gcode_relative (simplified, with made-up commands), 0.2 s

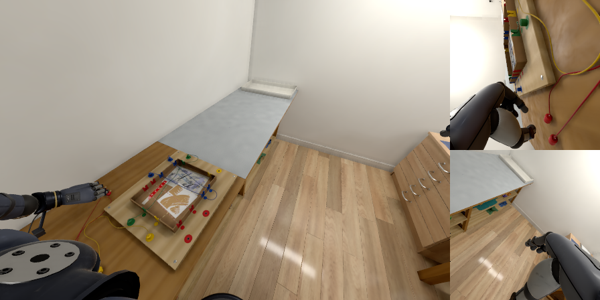R 460 -309 1279, 0 0 -100, 100 0 0, 96, tips 15 -12 123, 21 106 124, 4 106 125, -13 107 122, -28 104 102. L 315 694 859, 70 32 -64, -42 91 -1, 13, tips 15 -27 124, 15 -67 125, 6 -43 74, -10 -40 67, -21 -39 60. Base. Head 20 40. Camera 130 29 1443, 72 26 -64, 34 -94 0

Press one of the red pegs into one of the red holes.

T1 G91 G1 X0.1 Y0.3 Z0.1
T2 G91 G1 X1.1 Y3.7 Z-5.6 A0.8 B-1.2 C-1.2 S13.4
